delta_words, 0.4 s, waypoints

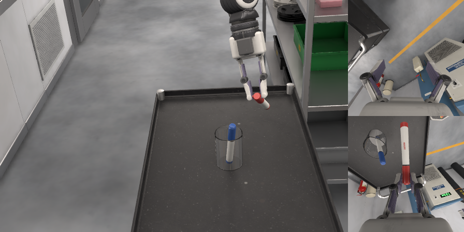R 145 539 978, 13 91 -39, 95 -22 -21, 19. L 475 436 424, 0 100 0, 67 0 -75, 96. Camera 1613, -4 51 86, 100 8 0

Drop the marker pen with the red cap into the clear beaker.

R left 56 up 38 away 19 tipnear 27 ccw 10 tipleft 2 close 18 L right 0 tipaway 0
